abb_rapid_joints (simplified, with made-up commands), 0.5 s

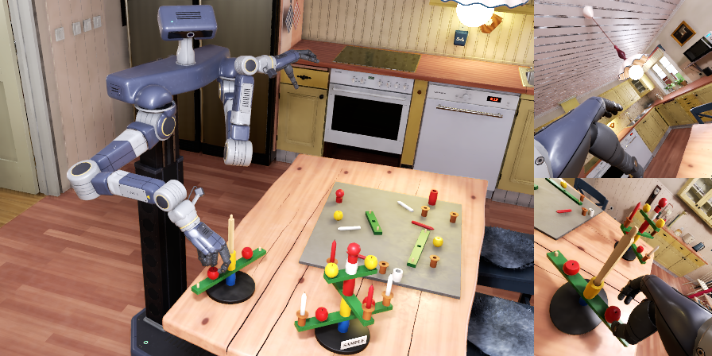R joints 87 72 -84 91 80 -59 -7, 483 -425 124, 0 6 -100, 99 14 1, 39, tips 14 20 124, 24 74 125, 6 74 125, -10 41 60, -22 41 54. L joints -49 67 9 131 -104 -81 -14, 338 299 479, 38 66 -64, -32 -55 -77, 96, tips 15 12 123, 21 -106 124, 4 -106 125, -13 -107 122, -28 -104 102. Torso joints 694. Base. Camera 1268 -1420 1063, -47 75 -46, 84 55 4
T_ROB_R: MoveAbsJ [87.3,72.3,-83.9,91.2,79.8,-59.1,-6.6], v10, fine, tool0;
T_ROB_R: g_MoveTo 38.6;
T_ROB_R: Set_thumb [14.5,20.0,123.8];
T_ROB_R: Set_index [23.6,73.6,125.2];
T_ROB_R: Set_middle [5.7,73.5,124.6];
T_ROB_R: Set_ring [-9.8,41.0,59.8];
T_ROB_R: Set_little [-22.1,41.3,53.7];
T_ROB_L: MoveAbsJ [-49.2,66.6,8.8,130.5,-103.6,-80.9,-14.3], v10, fine, tool0;
T_ROB_L: g_MoveTo 96.0;
T_ROB_L: Set_thumb [15.1,12.0,123.1];
T_ROB_L: Set_index [21.1,-105.7,124.2];
T_ROB_L: Set_middle [4.0,-106.2,125.3];
T_ROB_L: Set_ring [-12.5,-106.9,121.5];
T_ROB_L: Set_little [-28.1,-104.4,102.2];
Set_torso [694.2];
Set_base [0.0,0.0,0.0];

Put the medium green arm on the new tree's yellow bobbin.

T_ROB_R: MoveAbsJ [71.1,80.8,-80.6,85.2,72.5,-61.5,18.3], v300, fine, tool0;
T_ROB_R: g_MoveTo 40.1;
T_ROB_R: Set_thumb [14.8,19.4,123.8];
T_ROB_R: Set_index [23.6,73.9,125.2];
T_ROB_R: Set_middle [6.7,74.7,125.6];
T_ROB_R: Set_ring [-9.8,40.1,65.3];
T_ROB_R: Set_little [-21.4,39.5,59.4];
T_ROB_L: MoveAbsJ [-49.2,66.5,8.8,130.6,-103.7,-80.9,-14.4], v10, fine, tool0;
